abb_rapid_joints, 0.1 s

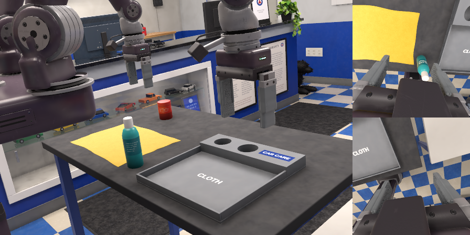R joints 43 20 23 106 0 32 -43, 322 -433 247, 0 0 -100, 0 -100 0, 94. L joints -11 15 30 106 0 29 11, 394 126 239, 0 0 -100, 0 -100 0, 94. Torso joints 838. Base. Camera -121 -907 451, 50 82 -29, 83 -55 -12
T_ROB_R: MoveAbsJ [43.1,19.6,22.9,106.0,0.0,31.5,-43.1], vmax, fine, tool0;
T_ROB_R: g_MoveTo 94.0;
T_ROB_L: MoveAbsJ [-10.7,14.9,29.8,106.4,-0.1,28.9,10.7], vmax, fine, tool0;
T_ROB_L: g_MoveTo 94.0;
Set_torso [837.9];
Set_base [0.0,0.0,0.0];

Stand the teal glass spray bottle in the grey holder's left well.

T_ROB_R: MoveAbsJ [41.4,19.3,23.1,106.4,-0.1,31.3,-42.3], vmax, fine, tool0;
T_ROB_L: MoveAbsJ [-9.3,15.9,29.9,105.4,-0.4,28.2,10.2], vmax, fine, tool0;
Set_base [-0.1,0.0,0.0];
